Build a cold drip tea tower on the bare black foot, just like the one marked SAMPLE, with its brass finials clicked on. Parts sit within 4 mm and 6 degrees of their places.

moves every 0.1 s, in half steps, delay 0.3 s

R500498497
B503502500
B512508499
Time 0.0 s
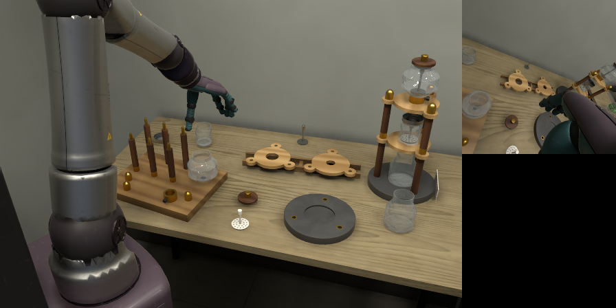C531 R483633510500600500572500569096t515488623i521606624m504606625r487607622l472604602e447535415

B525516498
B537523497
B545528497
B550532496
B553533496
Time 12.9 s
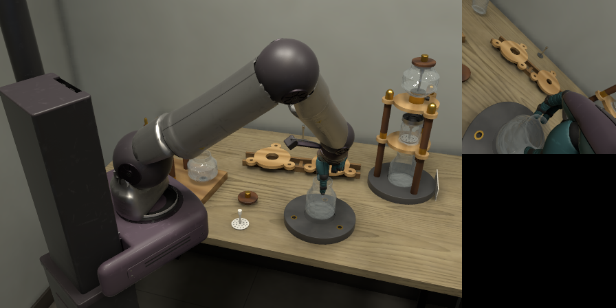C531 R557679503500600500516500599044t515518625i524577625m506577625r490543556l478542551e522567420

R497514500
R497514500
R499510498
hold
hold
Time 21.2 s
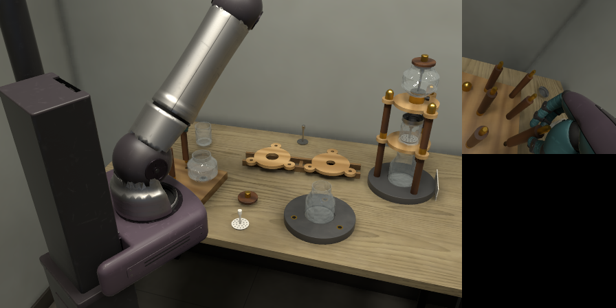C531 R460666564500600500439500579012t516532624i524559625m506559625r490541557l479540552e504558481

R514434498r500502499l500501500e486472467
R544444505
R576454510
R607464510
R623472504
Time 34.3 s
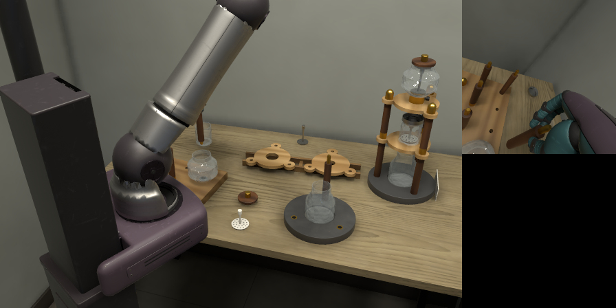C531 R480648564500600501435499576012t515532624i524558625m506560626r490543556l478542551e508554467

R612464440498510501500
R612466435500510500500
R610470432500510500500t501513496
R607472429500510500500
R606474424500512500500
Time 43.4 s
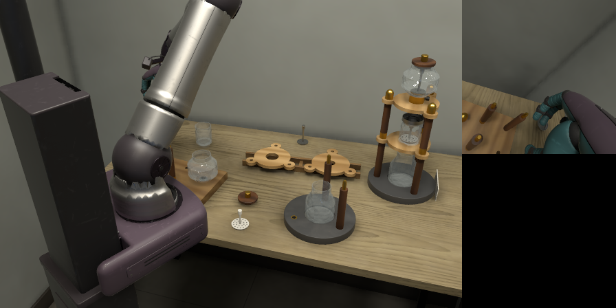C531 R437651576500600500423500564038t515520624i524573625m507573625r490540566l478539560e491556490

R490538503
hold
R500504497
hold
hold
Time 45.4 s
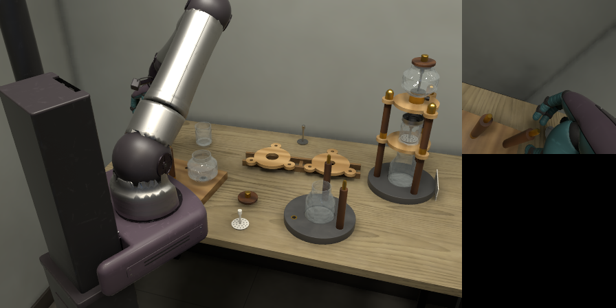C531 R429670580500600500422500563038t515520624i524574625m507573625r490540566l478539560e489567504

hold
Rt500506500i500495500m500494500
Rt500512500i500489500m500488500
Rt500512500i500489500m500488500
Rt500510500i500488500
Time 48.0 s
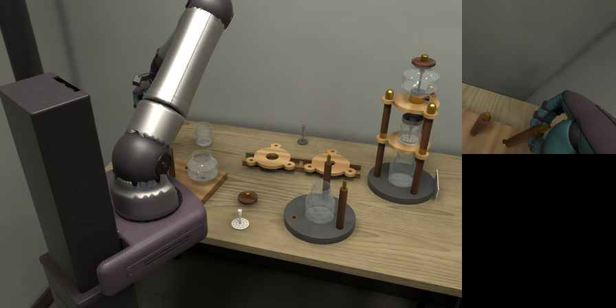C531 R435661580500600500423500563012t515533624i524560625m506559625r490542556l478542551e492562498

R624462459500508500500
R624466451500508500500
R623468447500508500500
R620472444500508500500
R618474438500508500500
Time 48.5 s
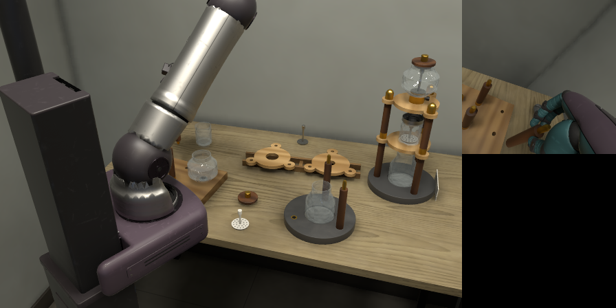C531 R459653573500600501426499567012t515533624i524560625m506559625r490543556l478542551e504558481

R617476434500508500500
R614476428500508500500
R612478422500510500500
R608480417500510500500
R606484414499510498500
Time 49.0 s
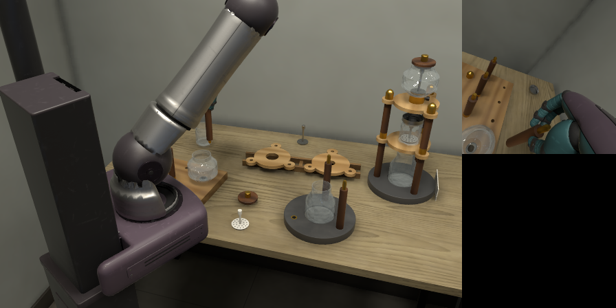C531 R485648561500600501430499572012t515533624i524560625m506559625r490543556l478542551e512556462

R602486410499508498500
R599488407500508500500
R595492402500508500500
R590496399498508501500
R586500394498508501500
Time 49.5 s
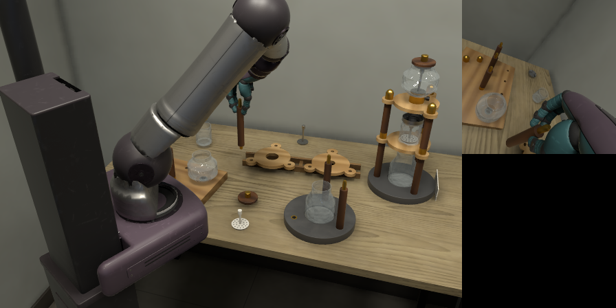C531 R509644543501600501435499576012t515533624i524560625m506559625r490543556l478542551e514554444

R582504392500508500500
R577512389500508500500
R571520389
R558536394499504498500
R548554408499504498500
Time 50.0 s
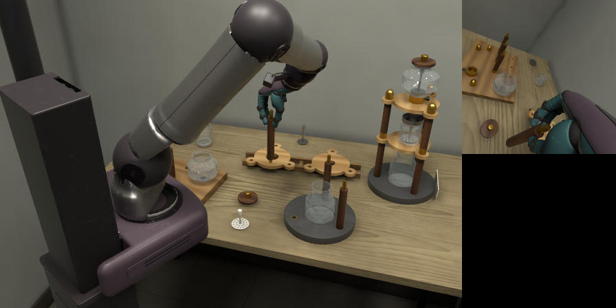C531 R528644521500600502440498580012t515533624i524560625m506559625r490543556l478542551e512555427

R528574437
R514586467
R501582489
R497570497
R497556500
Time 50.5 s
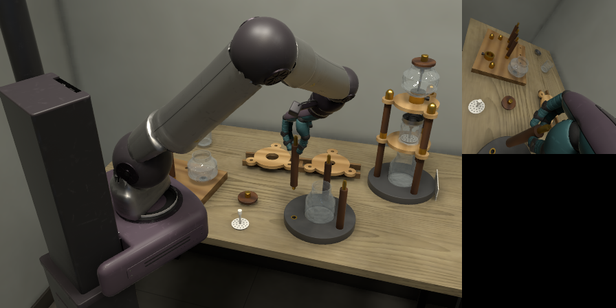C531 R539655501500600502443499582012t515533624i524560625m506559625r490543556l478542551e515561417

R497544500
R497528500t500516495
hold
hold
hold
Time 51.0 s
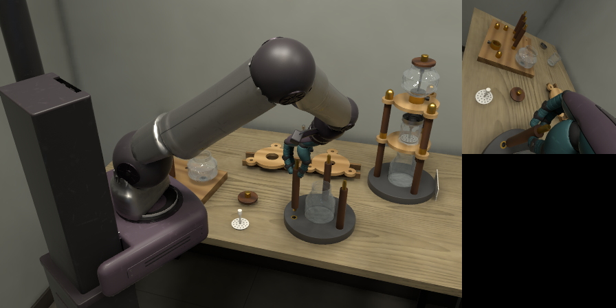C531 R540669501500600501443499582012t515533624i524560625m506559625r490543556l478542551e521567418

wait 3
R497498500
hold
hold
R497506500
R496512498497500500500
R496518498
R497516500
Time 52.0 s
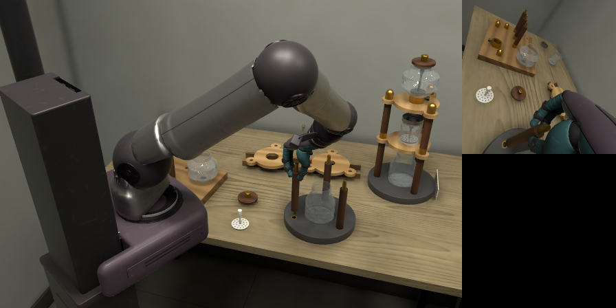C531 R539670501500600501443499582012t515533624i524560625m506559625r490543556l478542551e521567418

R497516500
R499516498
R499518498
R499518498
R497512500
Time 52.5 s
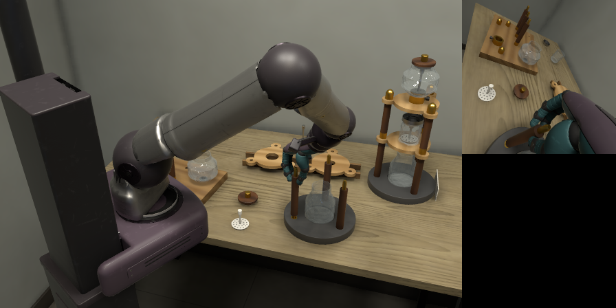C531 R539674501501600500443500582012t515533624i524560625m506559625r490543556l478542551e523569419

hold
hold
hold
Rt501512496i499495498m500494497
Rt500504499i500498499m500498499
Rt500499500i500501500m500501500
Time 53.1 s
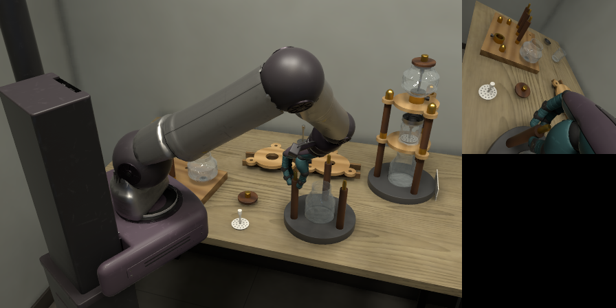C531 R539676501500600500443500582012t514532624i524560625m506560625r490543556l478542551e524570419

Rt500497500i500503500m500503500
Rt500495500i500505500m500505500
Rt500492500i500509500m500510500r500498504l500499504
Rt501494500m500508500r500499503l500499503
Rt501497500m500504500r500498506l501498505
R500494500r500499504l500500503
R500474500r500500504l500500503
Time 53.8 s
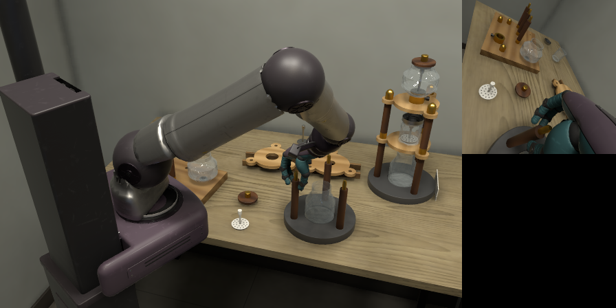C531 R539676501500600500443500582031t515524624i524569625m506570625r490542559l478540554e524571419

R500448500r500500502l500500503
R497420500r500500502l500500502
R495406504t500493500i499506500m500507500r500500502
R493410526t500488500i499512500m500512500r500500502l501500501
R490426553r500499501
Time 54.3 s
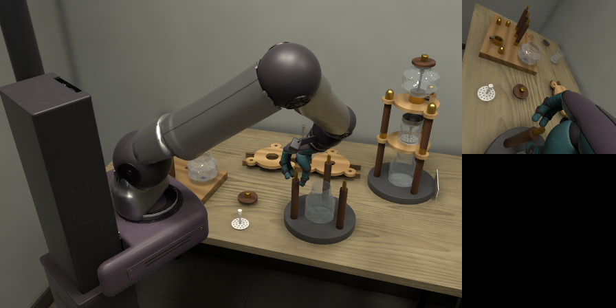C531 R539667501501600500443500582032t515523624i524570625m506570625r490541564l478540558e521566418

R482454585r500499501
R478480607501498502500l500499500
R477504619
R476520621500498500500
R475528620500498500500
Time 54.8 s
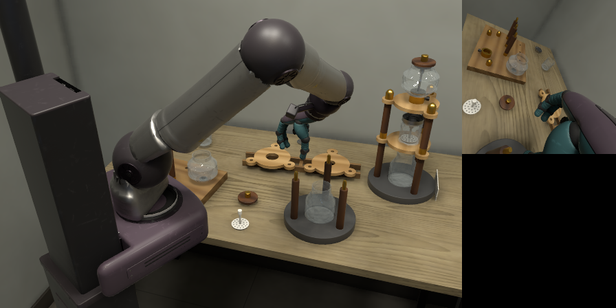C531 R537655513500600500443500582055t515512624i523582625m506582625r490540566l479540559e518560426

R474536618
R475542617502498499500
R477546616502498499500
R478550614502496499500
R479552612
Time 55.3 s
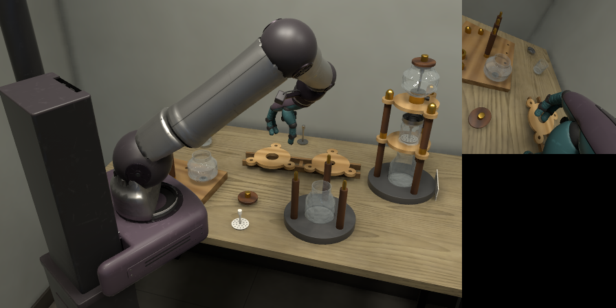C531 R532662540499600500441500581055t515512624i523582625m506582625r490540566l478539559e526568447

R479556609
R478558607502498499500
R478564607
R479566603502498499500
R482570593
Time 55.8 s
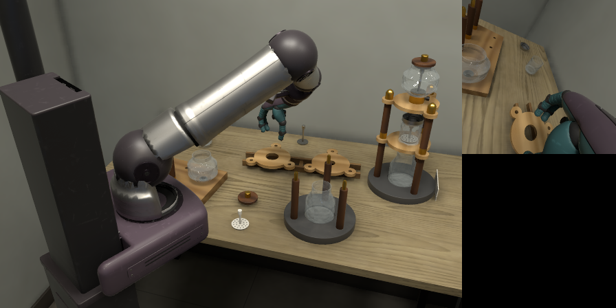C531 R528674565500600500440500580055t515511624i523582625m506582625r490540566l478539559e529580469

R483568579
R488564554
R495552528
R499532508
R500514500
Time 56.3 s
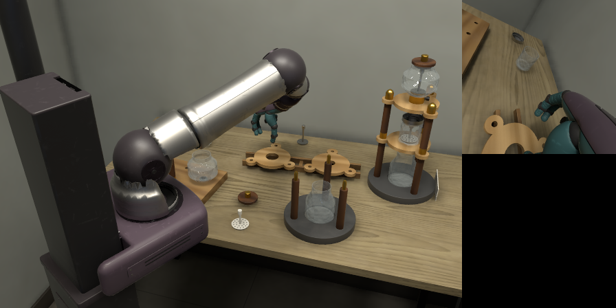C531 R524689584500600500439500579055t515511624i523582625m506582625r490540566l478539559e527596488

hold
hold
hold
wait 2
R502496496
hold
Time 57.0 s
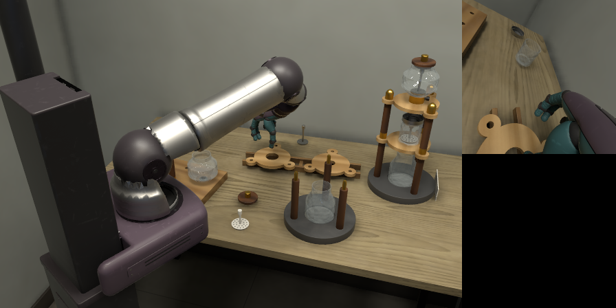C531 R524693586500600500439500579055t515511624i523582625m506582625r490540566l478539559e526600490

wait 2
R497520497
R497540497
R497556497
R500552497
R499534496
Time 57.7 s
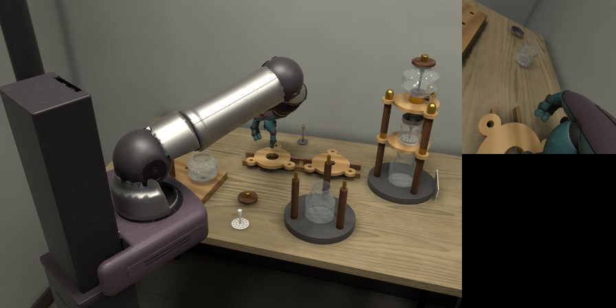C531 R524695585500600500439500579055t515511624i523582625m506582625r490540566l478539559e527601490

R499516496
hold
Rt500507500i500494500m500494500
Rt500513500i500488500m500488500
Rt500512500i500488500m500488500
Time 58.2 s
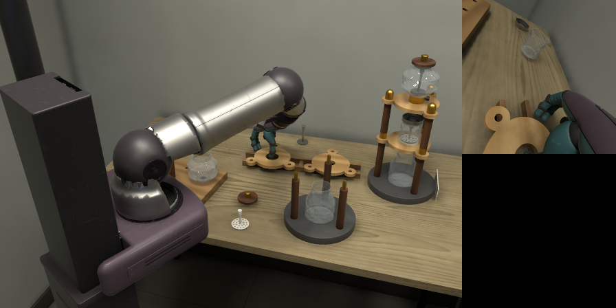C531 R523703585500600500439500579055t515511624i523582625m506582625r490540566l478539559e527606491

Rt500510500i500489500m500489500
Rt500498500i500502500m500495500
Rt500505499i500498500m500498499r500500499
Rt501518495i499493498m500494497r500500497l500501498
Rt503530491i499486497m499489495l501500497
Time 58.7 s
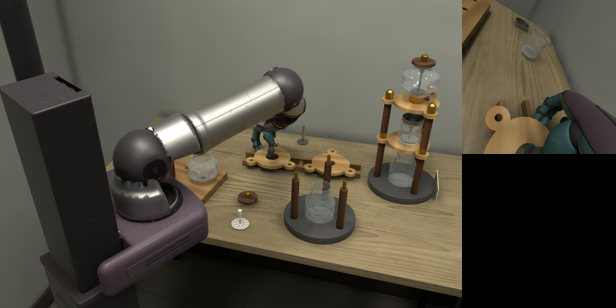C531 R523703585500600500439500579033t515522625i524571626m506569626r490540566l478539559e527606491

R499496498t503530490i499486496m499486494r500500497l501501497
R499484498t503530490i498484496m499484494r500500497l501501498
R499468498t502522494i498487497m500488496r500500497l501501498
R500458497t501521495i499489498m500489497r500500497l500500498
R500456497t501521494r500500497l500500498
R500468497t502525493i499487497m500488496l500500498
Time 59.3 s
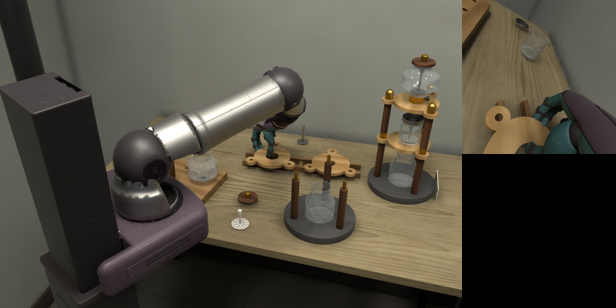C531 R523701585500600500439500579031t515524624i523570625m506568625r490540561l479540555e527605491

Rt502528491i498486496m500486495r500501498l500501498
R499494498t503531490i498485496m499485494r500501498l500501498
hold
Rr500501499l500501499
R500494497
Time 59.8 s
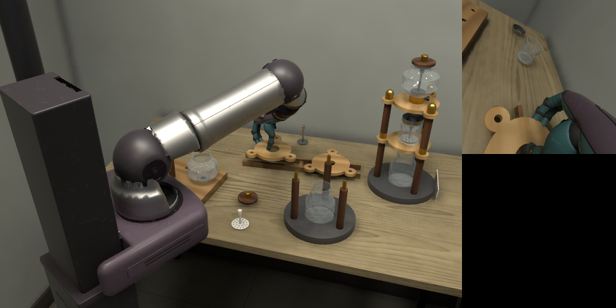C531 R524695585500600500439500579031t515524624i524570625m507568625r490541558l479541552e527601490

R501472492
R504442483500502500500r499501499
R513412466
R520398446500504500500
R527394426500504500500
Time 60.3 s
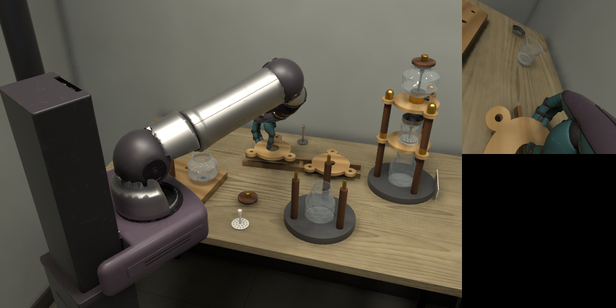C531 R524692584500600500439500579030t515524624i524570625m506568625r490542556l478542551e527598488

R532400413498506501500
R536408402
R538416398498506501500
R539422394
R541428390499506498500
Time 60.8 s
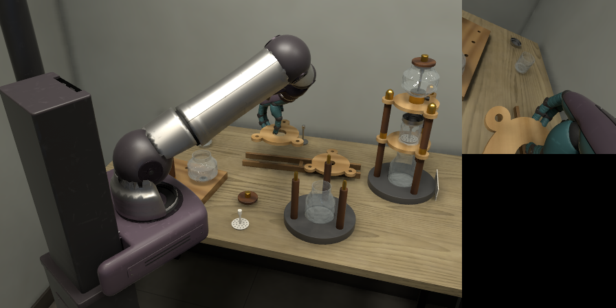C531 R530669567500600500442500582030t515524624i524570625m506568625r490542556l478542551e528580472

R541432387
R542438384500506500500
R543446383498506501500
R545456379
R546468378498504501500
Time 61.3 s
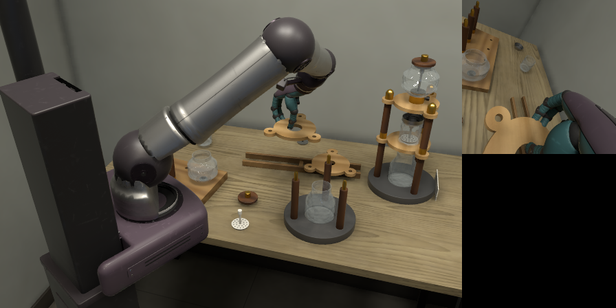C531 R539655546501600500445500584030t515524624i524570625m506568625r490542556l478542551e525567451

R545482376498504501500
R541508387498504501500
R535532405
R521550438499502498500
R510554468
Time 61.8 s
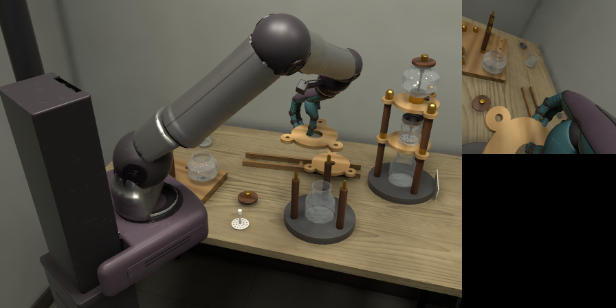C531 R549650518500600500448500586030t515524624i524570625m506568625r490542556l478542551e520561432

R502550490
R499544496
R499530498
R497512500500500500500i497484495m500485494r500501500
hold
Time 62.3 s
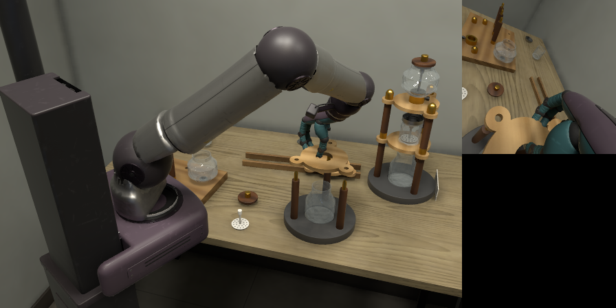C531 R552660512501600500449501586030t515524624i524570625m506568625r490542556l478542551e523566428

R497498500
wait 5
R497500500
hold
hold
R497504500497498500500
R497510500497496500500
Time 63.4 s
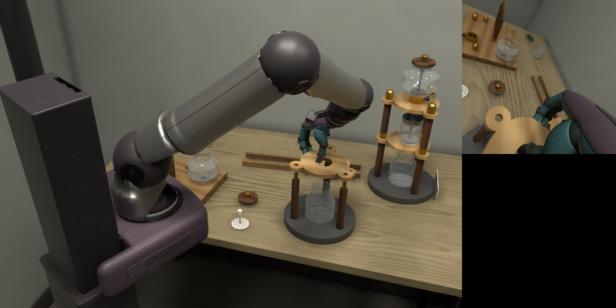C531 R552662512500600500449500586031t515524624i523570625m506568625r490543556l478542551e524567428

R497516500497496500500
R496516498
R497516497
R499514498
R499510498
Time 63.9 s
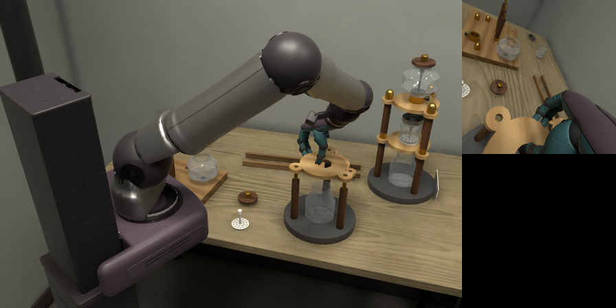C531 R551664512500600498447501585031t515524624i523570625m506568625r490543556l478542551e525568429

hold
hold
hold
R497508500t502531489i499485496
R497516500
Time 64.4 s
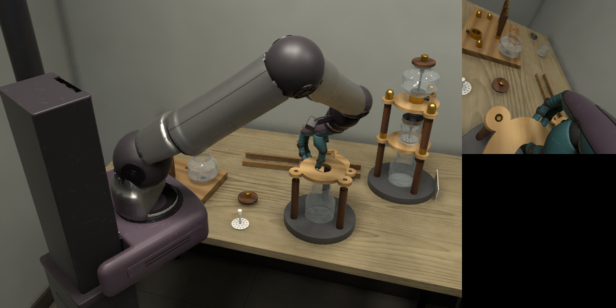C531 R551667512500600498447502585031t515523624i523570625m506568625r490543556l478542551e526569429

R497524500
R499524498
R499516498
hold
hold
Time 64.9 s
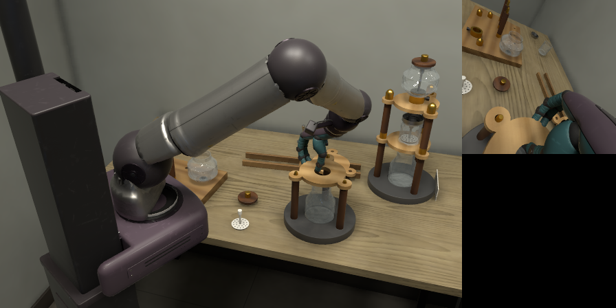C531 R551670512500600498447502585030t515524624i524570625m506568625r490543556l478542551e527571430

Rt502523493i498488497m500489496
Rt500508498i499496499m500496499
Rt500499500i500501500m500501500
Rt500497500i500503500m500503500
Rt500496500i500505500m500505500
Rt500492500i500510500m500510500r500499502l501498502
Rt500494500i500505500m500507500r500498506l500499503
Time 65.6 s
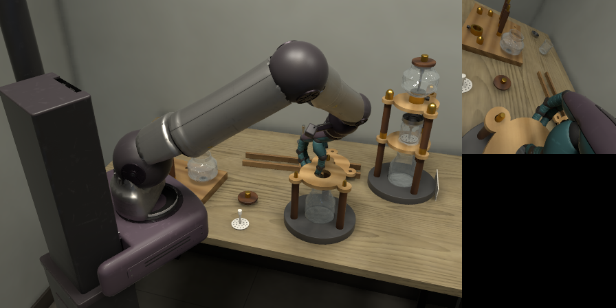C531 R551671512500600498447502585035t515521624i524572625m506570625r490543556l478542551e527571430

Rt500497500r500499504l501498506
R500494500r500499503l500499503
R500474500r500500502
R498450501t500495500i500506500m500506500r500500502l500500502
R491438508t500486500i500515500m500515500r500500502
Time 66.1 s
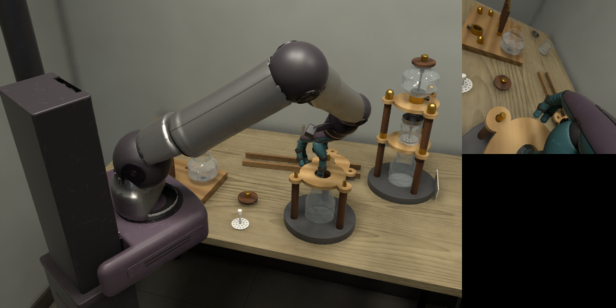C531 R551671512500600498447502585049t515514624i524578625m506578625r490541561l478540556e527571430

R480438519r500500502
R459450547r500500502l500500502
R439462574r500500502
R422472594500498500500
R414482600l501499501
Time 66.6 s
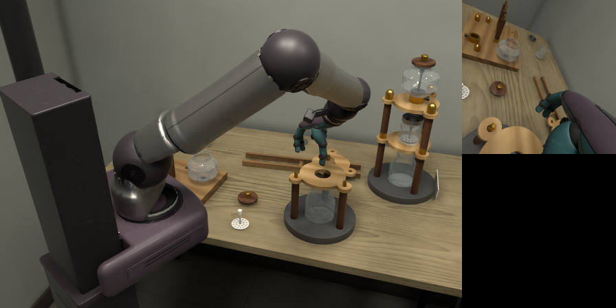C531 R549660515501600498447502585076t514501624i524593625m506593625r490541564l478540558e523565431

R413488604
R413492604503498500500
R413494604
R413498601
R414502603
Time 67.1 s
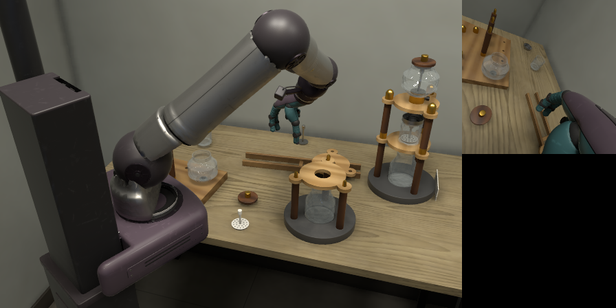C531 R529656539500600498446502584078t514500624i524593625m506593625r490541566l479539560e521561445

R414504603502498499500
R413506604
R413508604503498500500
R414510603503498500500
R416514602
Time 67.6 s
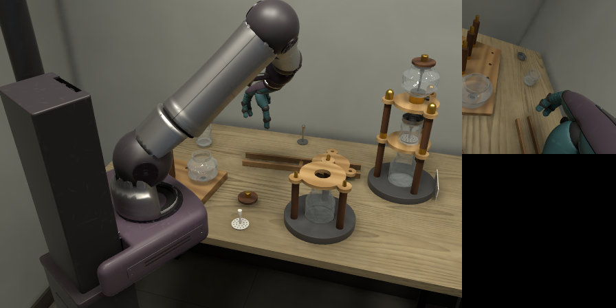C531 R513657560501600498445502584078t514500624i524593625m506593625r490541566l479539560e518562463

R414516600
R414520600503498500500
R414524600
R416530599
R417536598502498499500
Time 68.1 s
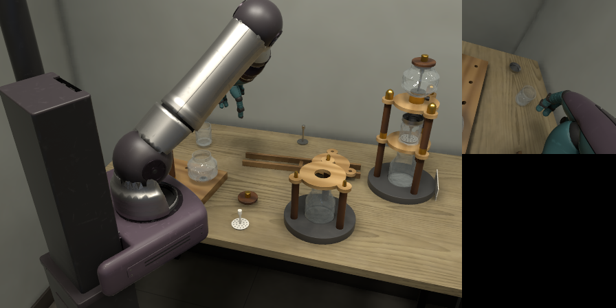C531 R492661585500600499444501583078t514500624i524593625m506593625r490541566l479539560e512567484

R420544595
R427558587
R437570574
R457572549503500500500
R478564524
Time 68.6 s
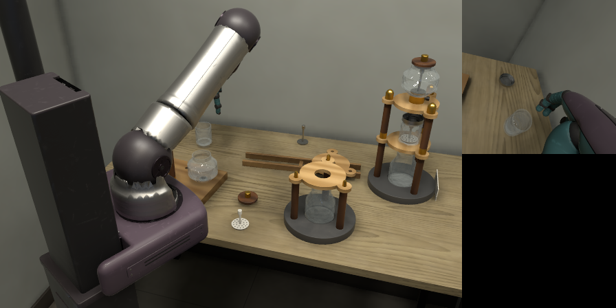C531 R477670604500600499443501582078t514500624i524593625m506593625r490541566l479539560e501579505

R495540507
R499518498
hold
hold
hold
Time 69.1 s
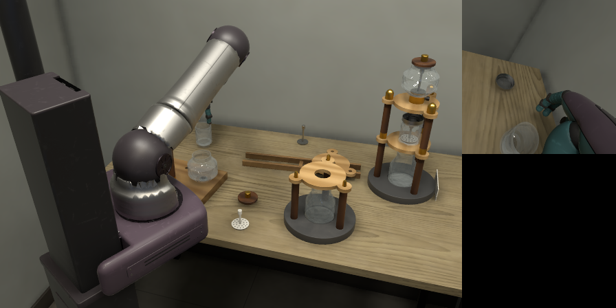C531 R471682611500600500443500582078t514500624i524593625m506593625r490541566l479539560e498588512

hold
R500498497
hold
R502498496
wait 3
R501518494
R501538494
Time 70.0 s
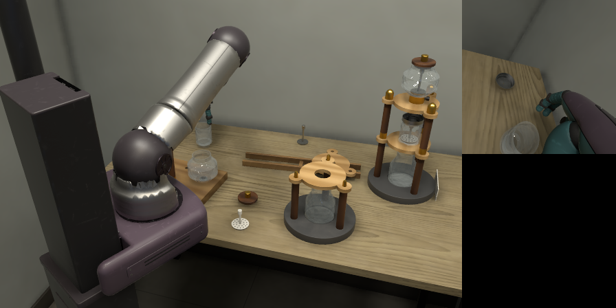C531 R471682611500600500443500582078t514500624i524593625m506593625r490541566l479539560e498588512

R501554494
R500550497
R500534497
R500516497
hold
Rt501506500i500493500m500494500
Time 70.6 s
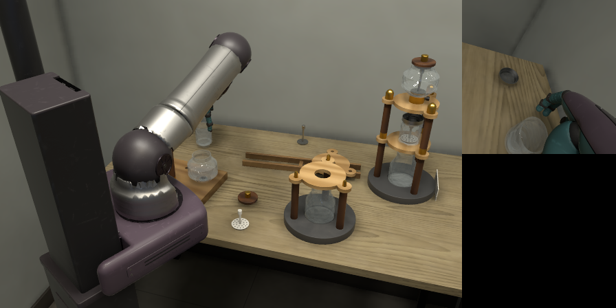C531 R471690611500600500443500582078t514500624i524593625m506593625r490541566l479539560e499594514

Rt501512500i500487500m500488500
Rt500512500i500488500m500488500
Rt500511500i500488500m500488500
Rt500510500i500495500m500495500
Rt500501500i500499500m500499500
